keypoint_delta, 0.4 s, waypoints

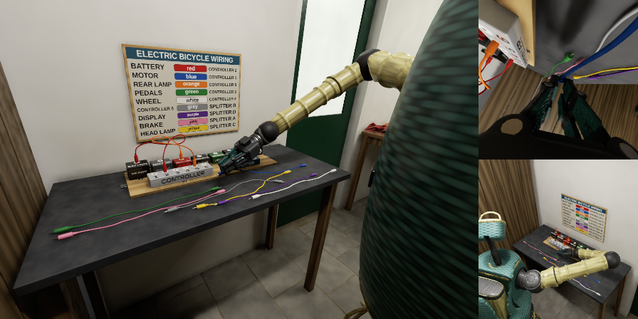R -42 317 722, -72 44 -54, 66 17 -74, 12. Base. Camera 408, 1 37 93, 100 -3 0

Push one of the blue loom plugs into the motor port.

R380467431543544485535548514 B500500500
